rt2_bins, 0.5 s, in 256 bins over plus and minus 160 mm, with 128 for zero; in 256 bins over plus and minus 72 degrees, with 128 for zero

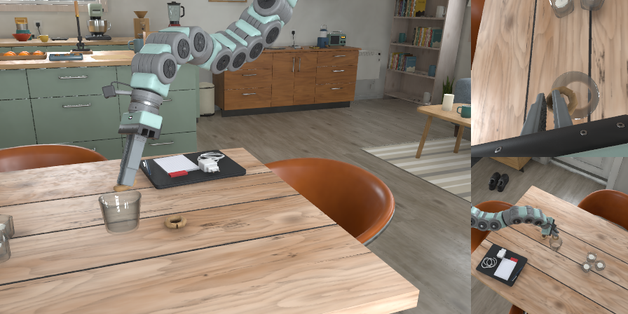R 662 -292 127, 46 -13 -88, -67 -71 -24, 13. Base. Camera 1442 76 471, -93 -16 -33, -17 99 1

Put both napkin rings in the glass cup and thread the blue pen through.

0 120 111 128 130 129 124 237 128 128 128
